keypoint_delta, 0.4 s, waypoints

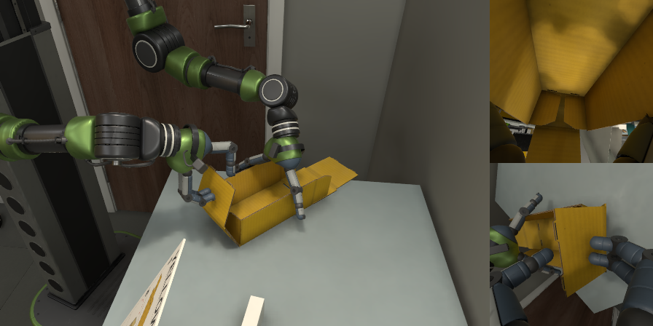R -53 522 608, 52 85 7, -71 48 -51, 44, tips 0 -31 130, 12 31 131, -12 29 131. L 37 611 675, -36 88 -30, 68 3 -73, 126, tips 0 102 127, 12 -104 127, -12 -101 130. Base. Camera 1476, -1 61 80, 100 1 0

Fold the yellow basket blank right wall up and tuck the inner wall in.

R409509422514478519514496520t500500500i500499500m500501501 L499511502496497496497497497t500501499i500507506m500498499 B500500500
